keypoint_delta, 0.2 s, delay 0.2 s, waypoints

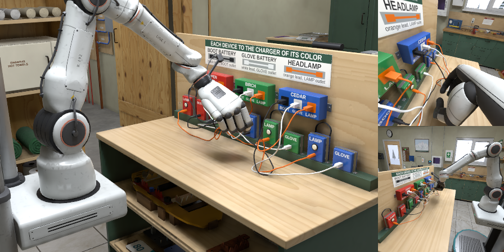R 160 460 1420, 33 89 31, 55 9 -83, 4, tips 24 48 155, 25 85 157, 9 62 105, -14 57 94, -31 55 85. Base. Camera 570, -1 30 95, 100 2 0

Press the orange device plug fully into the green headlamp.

R517518510506502491502500498t500500500i500500500m500500500r500500501l500500501 B500500500
